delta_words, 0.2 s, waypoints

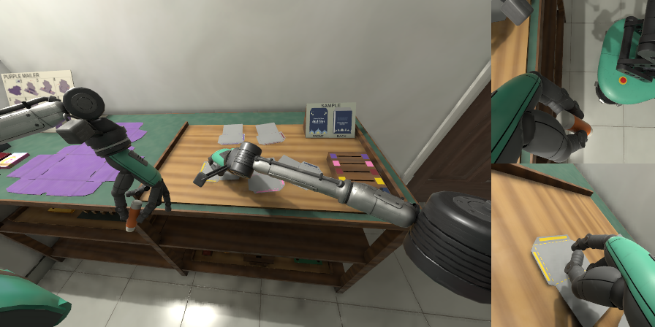R -107 416 406, -12 97 20, -50 -24 83, 0, tips 33 78 95, 29 110 121, 5 40 64, -10 38 59, -22 37 55. L -258 312 204, -36 79 -50, -81 -53 -24, 12, tips 15 -31 124, 21 -59 126, 4 -58 125, -15 -116 120, -15 -29 89. Base. Head 18 29. Camera 1205, -5 67 74, 100 7 0

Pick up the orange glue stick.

R down 19 tipaway 0t500500500i500500500m500500500r500500500l500500501 L right 0 close 12t502487497i499508497m500505498r500500500l500500500 B500500500
